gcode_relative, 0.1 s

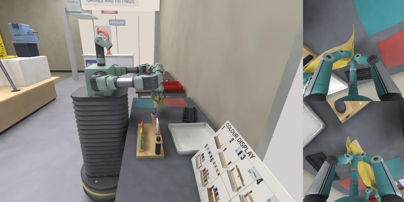R 464 -91 175, 0 0 -100, -44 90 0, 0, tips 0 -6 145, 5 6 140, -7 7 145. L 482 87 175, 0 -1 -100, 6 100 -1, 4, tips 0 2 144, 12 -9 144, -11 -8 143. Base. Camera 314 -1198 617, 8 93 -37, 100 -8 1

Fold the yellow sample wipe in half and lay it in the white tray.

T1 G91 G1 X6.7 Y0.6 Z-0.3 A0.0 B0.0 C-0.6 S2.8
T2 G91 G1 X11.4 Y-1.1 Z-0.3 A0.2 B-0.2 C-0.5 S0.0
